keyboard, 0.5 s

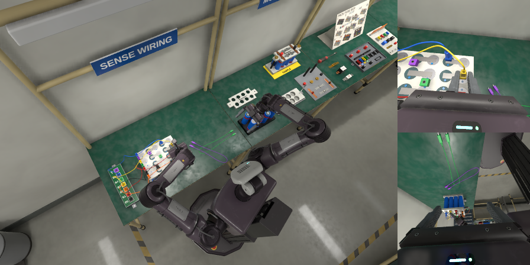R 357 1275 662, -57 74 -35, 53 0 -85, 110. L -71 1377 547, -38 70 60, 84 0 54, 18. Base. Camera 1560, 6 91 42, 100 -7 0

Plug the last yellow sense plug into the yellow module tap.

L> d1 r29 s24 i1 q1 l3
